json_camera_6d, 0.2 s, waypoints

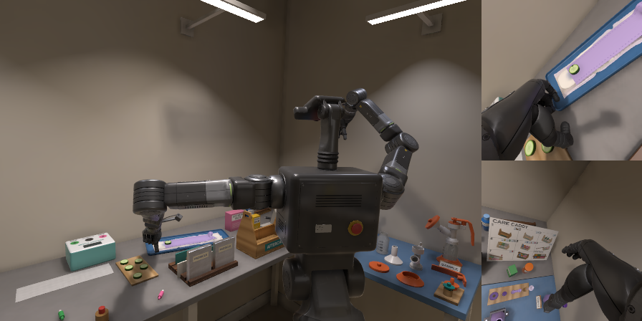R 511 -121 1348, -3 99 12, -13 -13 98, 96, tips 15 -12 123, 21 106 124, 4 106 125, -13 107 122, -28 104 102. L -380 399 1168, -3 99 13, 39 13 -91, 28, tips 16 -17 107, 16 -76 108, 6 -44 74, -10 -41 66, -22 -39 59. Base. Camera 597, 3 -99 -13
{"right": {"position": [0.511, -0.121, 1.348], "rotation": [-0.992, -0.017, -0.129, -0.126, -0.126, 0.984], "gripper": 0.096, "thumb": [0.015, -0.012, 0.123], "index": [0.021, 0.106, 0.124], "middle": [0.004, 0.106, 0.125], "ring": [-0.013, 0.107, 0.122], "little": [-0.028, 0.104, 0.102]}, "left": {"position": [-0.380, 0.399, 1.168], "rotation": [0.920, -0.023, 0.391, 0.390, 0.133, -0.911], "gripper": 0.028, "thumb": [0.016, -0.017, 0.107], "index": [0.016, -0.076, 0.108], "middle": [0.006, -0.044, 0.074], "ring": [-0.010, -0.041, 0.066], "little": [-0.022, -0.039, 0.059]}, "base": [0.000, 0.000, 0.000]}

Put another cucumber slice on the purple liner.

{"right": {"position": [0.511, -0.122, 1.348], "rotation": [-0.992, -0.018, -0.129, -0.125, -0.126, 0.984], "gripper": 0.096, "thumb": [0.015, -0.012, 0.123], "index": [0.021, 0.106, 0.124], "middle": [0.004, 0.106, 0.125], "ring": [-0.013, 0.107, 0.122], "little": [-0.028, 0.104, 0.102]}, "left": {"position": [-0.389, 0.404, 1.115], "rotation": [0.925, -0.023, 0.380, 0.380, 0.119, -0.917], "gripper": 0.028, "thumb": [0.016, -0.017, 0.107], "index": [0.016, -0.076, 0.108], "middle": [0.006, -0.044, 0.074], "ring": [-0.010, -0.041, 0.065], "little": [-0.021, -0.040, 0.059]}, "base": [0.000, 0.000, 0.000]}
